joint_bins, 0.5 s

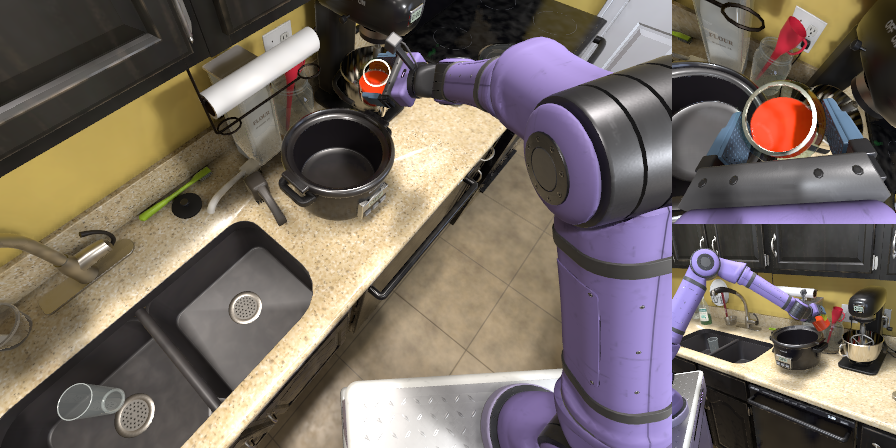R joints -35 34 -33 99 111 46 29, 956 176 1225, 63 65 -42, 76 -42 50, 81. Camera 321 307 1708, 48 -2 -88, -5 -100 0

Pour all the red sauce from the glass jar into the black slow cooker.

127 128 128 128 128 128 125 194
